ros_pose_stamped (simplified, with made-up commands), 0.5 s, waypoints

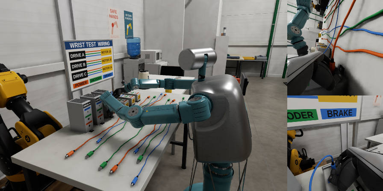R 816 -109 81, 47 56 -69, 76 -65 0, 3, tips 18 34 107, 19 58 109, 6 46 63. L 741 51 18, 54 -11 -83, 22 98 1, 0, tips 26 -46 103, 19 -54 108, 6 -45 61. Base. Camera 34 1042 530, 39 -87 -30, -92 -40 -2
right_pose: {position: {x: 0.8158, y: -0.1093, z: 0.0814}, orientation: {x: -0.833, y: -0.386, z: -0.359, w: 0.167}}
right_gripper: {position: 0.0025}
right_thumb: {thumb_x: 0.0181, thumb_y: 0.0340, thumb_z: 0.1070}
right_index: {index_x: 0.0189, index_y: 0.0575, index_z: 0.1085}
right_middle: {middle_x: 0.0063, middle_y: 0.0456, middle_z: 0.0627}
left_pose: {position: {x: 0.7412, y: 0.0507, z: 0.0177}, orientation: {x: 0.106, y: 0.951, z: -0.027, w: 0.289}}
left_gripper: {position: 0.0000}
left_thumb: {thumb_x: 0.0257, thumb_y: -0.0457, thumb_z: 0.1031}
left_index: {index_x: 0.0193, index_y: -0.0541, index_z: 0.1081}
left_middle: {middle_x: 0.0063, middle_y: -0.0454, middle_z: 0.0613}
base: {forward: 0.0000, left: 0.0000, turn_left: 0.000}

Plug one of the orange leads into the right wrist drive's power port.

right_pose: {position: {x: 0.8163, y: -0.1088, z: 0.0702}, orientation: {x: -0.836, y: -0.385, z: -0.354, w: 0.168}}
right_gripper: {position: 0.0002}
right_thumb: {thumb_x: 0.0209, thumb_y: 0.0624, thumb_z: 0.0859}
right_index: {index_x: 0.0247, index_y: 0.0303, index_z: 0.0864}
right_middle: {middle_x: 0.0063, middle_y: 0.0455, middle_z: 0.0628}
left_pose: {position: {x: 0.7405, y: 0.0512, z: 0.0176}, orientation: {x: 0.098, y: 0.950, z: -0.027, w: 0.294}}
left_thumb: {thumb_x: 0.0194, thumb_y: -0.0503, thumb_z: 0.1017}
left_index: {index_x: 0.0214, index_y: -0.0430, index_z: 0.1027}
left_middle: {middle_x: 0.0062, middle_y: -0.0441, middle_z: 0.0653}
base: {forward: 0.0002, left: 0.0000, turn_left: 0.000}
